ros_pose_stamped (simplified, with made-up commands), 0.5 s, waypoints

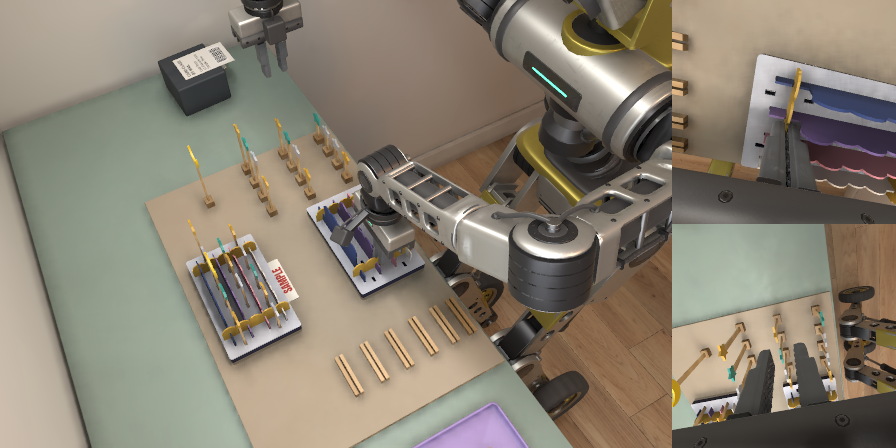R 398 -361 216, 0 0 -100, -100 1 0, 20. L 384 -11 58, 0 0 -100, -1 -100 0, 1. Base. Camera 684 481 920, -24 -55 -80, -88 47 -6
right_pose: {position: {x: 0.3982, y: -0.3612, z: 0.2158}, orientation: {x: -0.704, y: 0.710, z: 0.002, w: 0.002}}
right_gripper: {position: 0.0204}
left_pose: {position: {x: 0.3836, y: -0.0106, z: 0.0577}, orientation: {x: -1.000, y: 0.007, z: 0.000, w: 0.000}}
left_gripper: {position: 0.0010}
base: {forward: 0.0000, left: 0.0000, turn_left: 0.000}

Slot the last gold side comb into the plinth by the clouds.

right_pose: {position: {x: 0.3983, y: -0.3613, z: 0.2157}, orientation: {x: -0.704, y: 0.710, z: 0.002, w: 0.002}}
left_pose: {position: {x: 0.3836, y: -0.0106, z: 0.0568}, orientation: {x: -1.000, y: 0.007, z: -0.001, w: 0.000}}
left_gripper: {position: 0.0200}
